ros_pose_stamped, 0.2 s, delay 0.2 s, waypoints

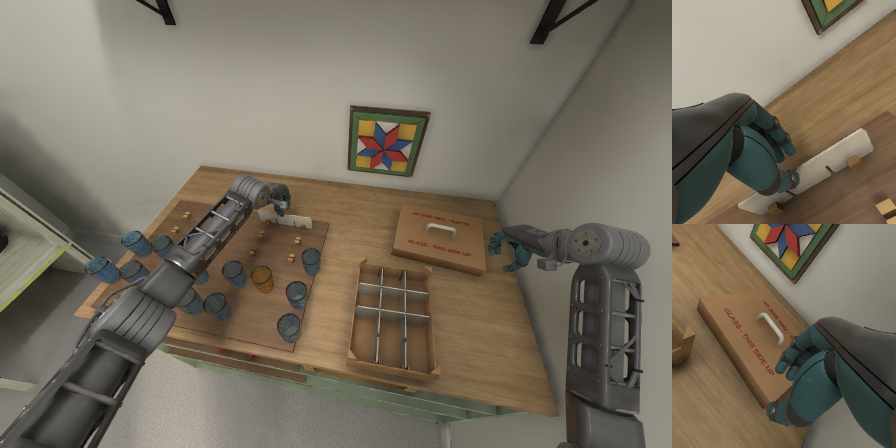R 665 -300 1035, 0 0 -100, 92 40 0, 34, tips 15 22 124, 23 71 125, 6 71 125, -10 41 67. L 761 332 953, 8 1 -100, -100 -4 -8, 17, tips 15 -30 125, 24 -62 126, 7 -62 126, -10 -40 66. Base. Camera 235 18 1574, 62 16 -77, 24 -97 0
right_pose: {position: {x: 0.6648, y: -0.2996, z: 1.0348}, orientation: {x: 0.547, y: 0.837, z: -0.001, w: 0.001}}
right_gripper: {position: 0.0340}
right_thumb: {thumb_x: 0.0145, thumb_y: 0.0220, thumb_z: 0.1240}
right_index: {index_x: 0.0233, index_y: 0.0709, index_z: 0.1254}
right_middle: {middle_x: 0.0065, middle_y: 0.0710, middle_z: 0.1249}
right_ring: {ring_x: -0.0101, ring_y: 0.0405, ring_z: 0.0665}
left_pose: {position: {x: 0.7610, y: 0.3322, z: 0.9527}, orientation: {x: -0.721, y: 0.692, z: -0.024, w: 0.031}}
left_gripper: {position: 0.0169}
left_thumb: {thumb_x: 0.0153, thumb_y: -0.0300, thumb_z: 0.1247}
left_index: {index_x: 0.0237, index_y: -0.0616, index_z: 0.1257}
left_middle: {middle_x: 0.0066, middle_y: -0.0622, middle_z: 0.1257}
left_ring: {ring_x: -0.0101, ring_y: -0.0403, ring_z: 0.0657}
base: {forward: 0.0000, left: 0.0000, turn_left: 0.000}

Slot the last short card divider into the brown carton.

right_pose: {position: {x: 0.6646, y: -0.2989, z: 1.0348}, orientation: {x: 0.548, y: 0.837, z: 0.000, w: 0.000}}
right_gripper: {position: 0.0341}
right_thumb: {thumb_x: 0.0146, thumb_y: 0.0218, thumb_z: 0.1240}
right_index: {index_x: 0.0233, index_y: 0.0711, index_z: 0.1254}
right_middle: {middle_x: 0.0064, middle_y: 0.0711, middle_z: 0.1249}
right_ring: {ring_x: -0.0101, ring_y: 0.0398, ring_z: 0.0661}
left_pose: {position: {x: 0.7609, y: 0.3322, z: 0.9237}, orientation: {x: -0.718, y: 0.695, z: -0.027, w: 0.033}}
left_gripper: {position: 0.0000}
left_thumb: {thumb_x: 0.0153, thumb_y: -0.0398, thumb_z: 0.1249}
left_index: {index_x: 0.0237, index_y: -0.0517, index_z: 0.1258}
left_middle: {middle_x: 0.0066, middle_y: -0.0521, middle_z: 0.1258}
left_ring: {ring_x: -0.0100, ring_y: -0.0400, ring_z: 0.0656}
base: {forward: 0.0002, left: 0.0000, turn_left: 0.000}
